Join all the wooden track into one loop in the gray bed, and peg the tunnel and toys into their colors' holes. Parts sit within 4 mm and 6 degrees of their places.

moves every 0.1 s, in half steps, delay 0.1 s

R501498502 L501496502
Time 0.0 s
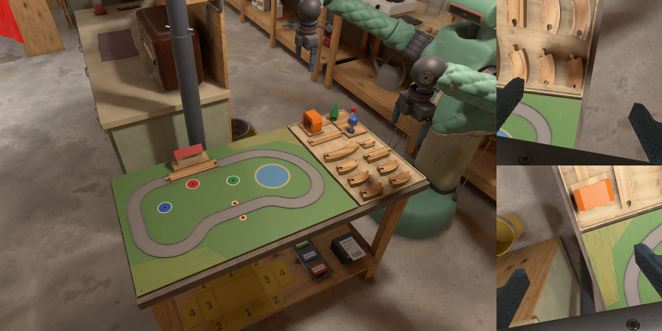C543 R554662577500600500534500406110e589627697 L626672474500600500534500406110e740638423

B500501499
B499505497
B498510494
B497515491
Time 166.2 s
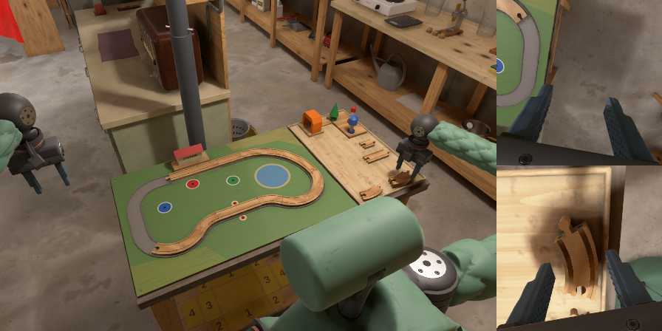C543 R646729485500600500560500420054e726678388 L376653397500600500410500457055e362634277

hold
hold
R501508498
R499520498
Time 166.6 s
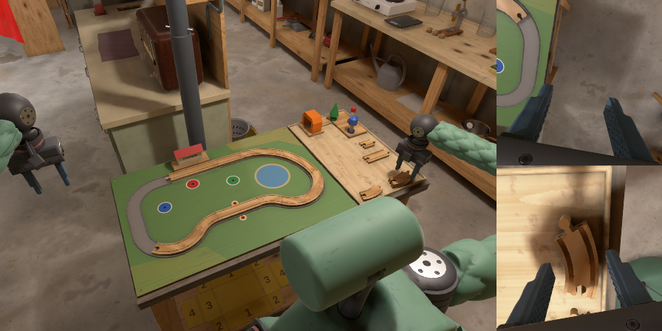C543 R646729485500600500560500420054e726678388 L376653397500600500410500457055e362634277

R499526498
R499524498
R501514498
R501504498500500500471
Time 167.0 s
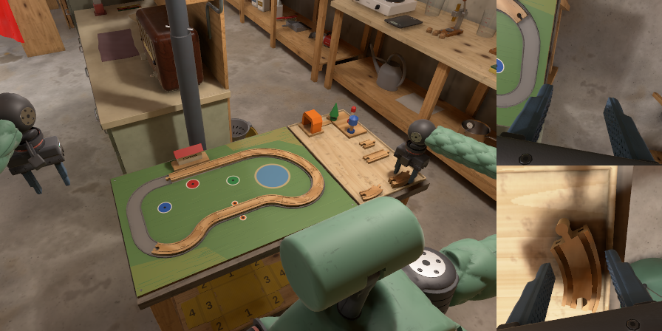C543 R646735485500600500560500420054e726678388 L376653397500600500410500457055e362634277

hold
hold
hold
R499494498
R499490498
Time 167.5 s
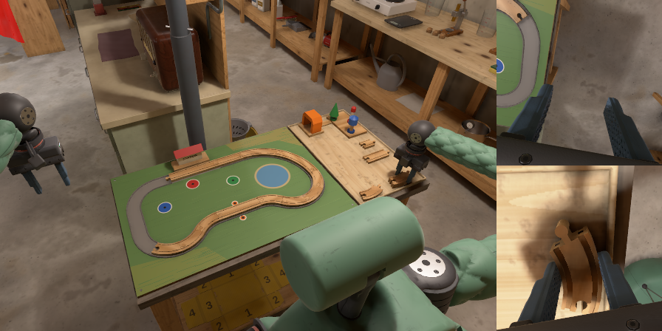C543 R646736485500600500560500420039e726677388 L376653397500600500410500457055e362634277

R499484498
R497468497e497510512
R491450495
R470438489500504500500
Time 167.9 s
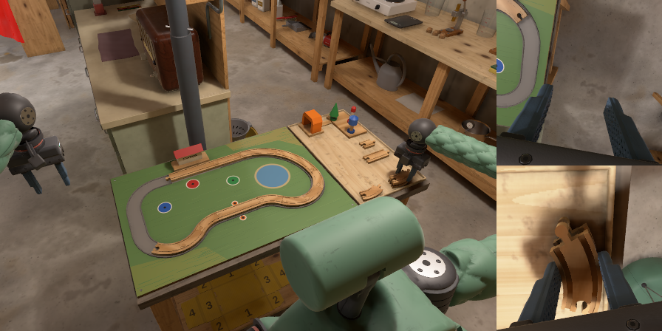C543 R645733485500600500560500420039e726678388 L376653397500600500410500457055e362634277

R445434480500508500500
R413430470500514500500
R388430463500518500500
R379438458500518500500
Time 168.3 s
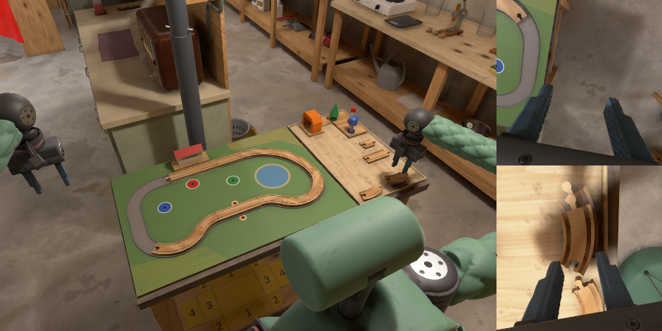C543 R634719482500600500555500416025e724679394 L376653397500600500410500457055e362634277

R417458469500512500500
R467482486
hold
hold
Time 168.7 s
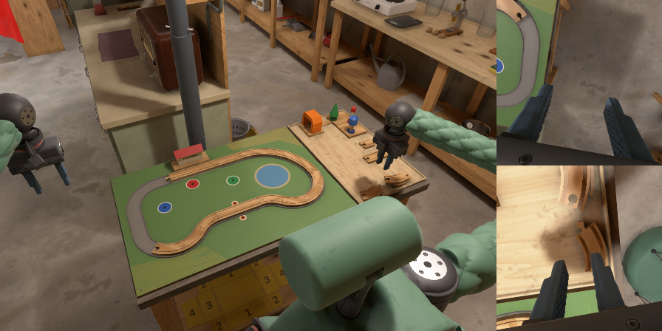C543 R617711476500600500547500412025e719679405 L375653397500600500410500457055e362634277

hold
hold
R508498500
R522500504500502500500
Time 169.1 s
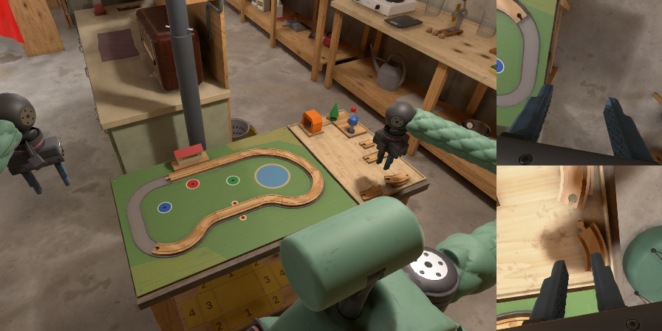C543 R617711476500600500547500412025e719679406 L376653397500600500410500457055e362634276

R550508515500508500500
R576522525500512500529
R592542529500512500500
R589560530500512500500
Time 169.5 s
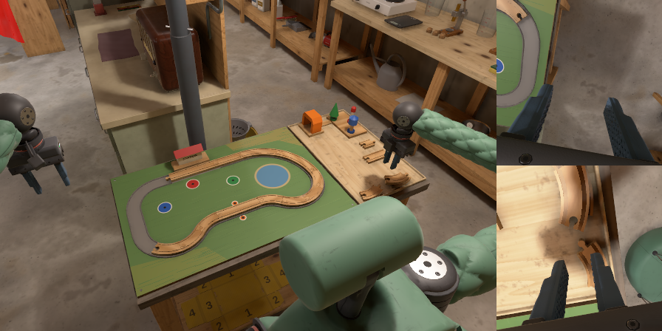C543 R627713479500600500543500410025e722679399 L375653397500600500410500457055e362634277

R565564521500508500500
R535554510501504498500
R514534502502502499500
R502518499
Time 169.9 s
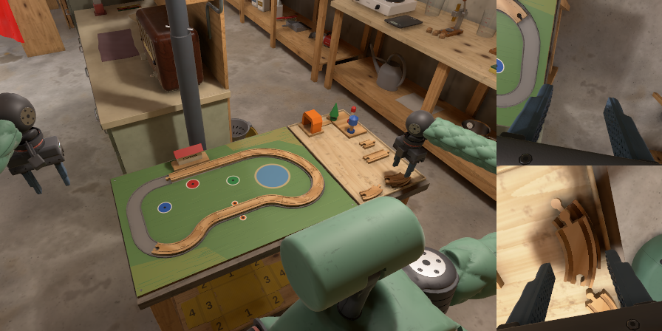C543 R641726484500600499537499407054e725677391 L376653397500600500410500457055e362634277

R499504498
hold
hold
R499508498
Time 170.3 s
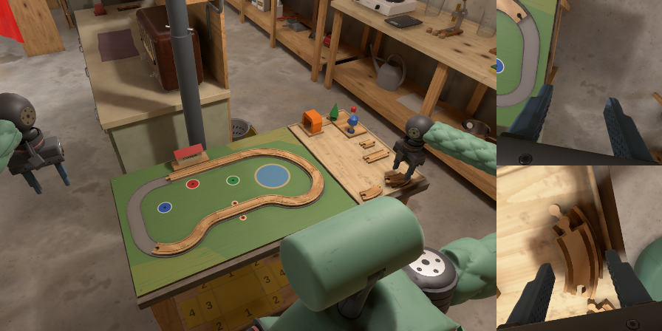C543 R642729484500600500537500407054e725677390 L376653397500600500410500457055e362634277

R501520498e497510510
R501526498
R500524500
R499518498
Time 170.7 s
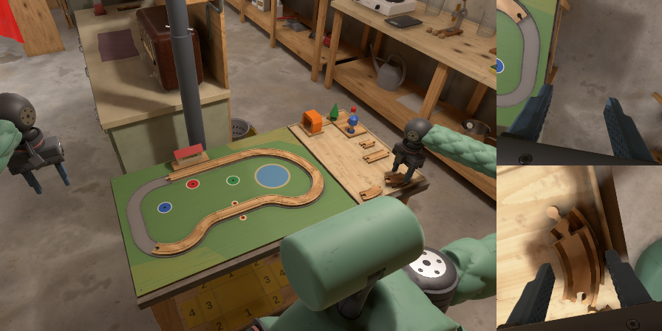C543 R642733484500600500537500407054e726678390 L376653397500600500410500457055e362634277

R499504498500500500471
hold
hold
hold
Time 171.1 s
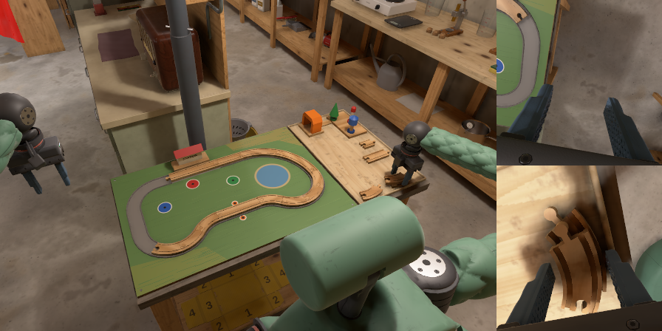C543 R641736484500600500537500407054e726678390 L376653397500600500410500457055e362634277

hold
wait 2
R501492498
R501484498
R497468497
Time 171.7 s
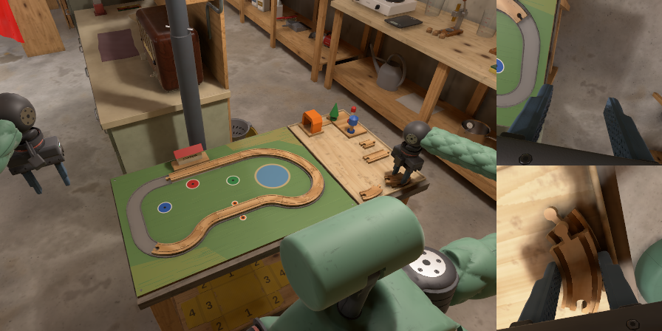C543 R642735484500600500537500407039e726678390 L376653397500600500410500457055e362634277

R491452495
R470440489500504500500
R447434480500506500500
R417434471500510500500
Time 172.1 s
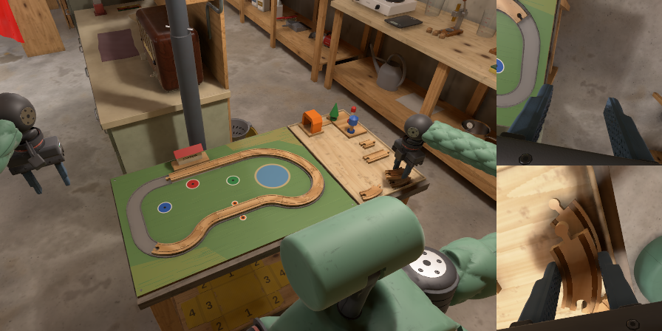C543 R639726483500600500536500407039e725678391 L376653397500600500410500457055e362634277

R392432462500514500500
R379436458498514499500
R373440456498516499500
R371456456500516500500
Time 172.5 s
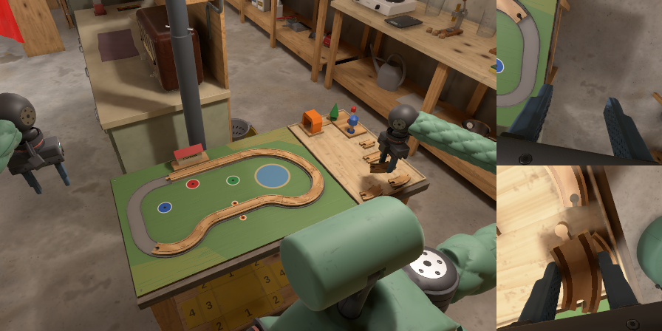C543 R618713477500600500527500404039e719679405 L375653397500600500410500457055e362634277

R376474455500514500500
R378488456499514502500e427504608 Le500498506
R375494457499516502500
R373496456499516502500
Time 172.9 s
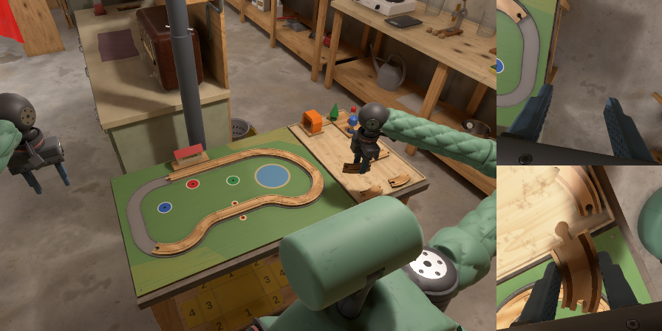C543 R591707468501600500516500401039e706681428 L375653397500600500410500457055e362634277

R377498457499516502500
R377498457500516500500e388500603 Le500498508
R374498454500516500500e378496602
R375498457499516502500e373498592
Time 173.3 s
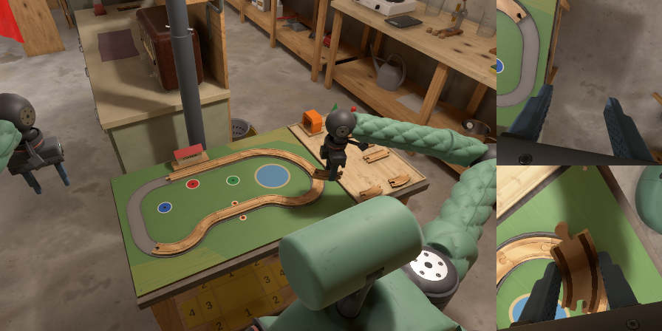C543 R563707459501600500504500400039e685681451 L375653397500600500410500457055e362634276

R375498457499516502500e364498585
R377496457499516502500e361494576
R378496456499514502500
R376498455499514502500
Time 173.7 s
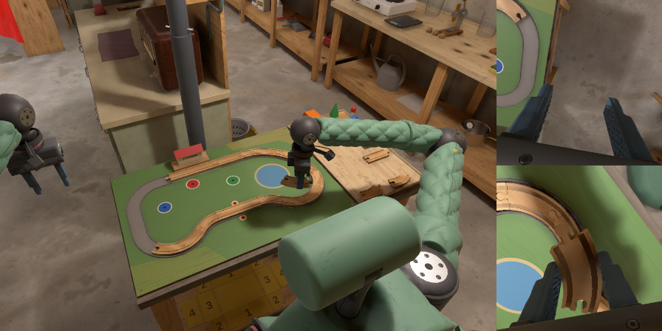C543 R536707450501600500492500400039e657679469 L375653397500600500410500457055e362635276

R377500457500516500500
R377498457502516501500e355488539
R379496456501516502500 Le501494511
R379496456499516502500
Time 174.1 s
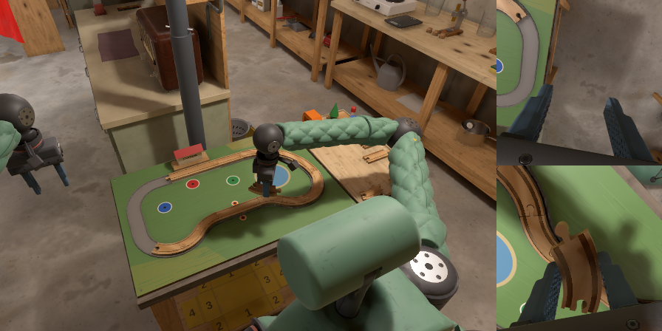C543 R509707441501600500481500402039e625677480 L375653397500600500410500457055e362635276

R377494457499516502500
R379500458499514502500
R376498459501514502500
R378498460501516502500
